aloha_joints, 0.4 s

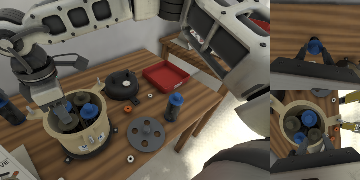R joints 107 9 -102 95 -73 80 -12, 391 27 214, -1 -1 -100, -100 -8 1, 48. L joints 92 25 -107 44 101 -71 13, 640 257 141, 17 -1 -99, -10 -100 0, 48. Torso joints 372. Base. Camera 111 -39 507, 62 -34 -70, -48 -88 0
[1.614, 0.433, -1.874, 0.776, 1.762, -1.235, 0.228, 0.44, 1.868, 0.163, -1.782, 1.652, -1.277, 1.401, -0.217, 0.44, 0.372, 0.000, 0.000, 0.000]

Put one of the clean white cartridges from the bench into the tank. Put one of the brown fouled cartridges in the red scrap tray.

[1.614, 0.433, -1.874, 0.776, 1.762, -1.235, 0.227, 0.44, 1.808, 0.143, -1.826, 1.644, -1.341, 1.342, -0.205, 0.44, 0.372, 0.000, 0.000, 0.000]
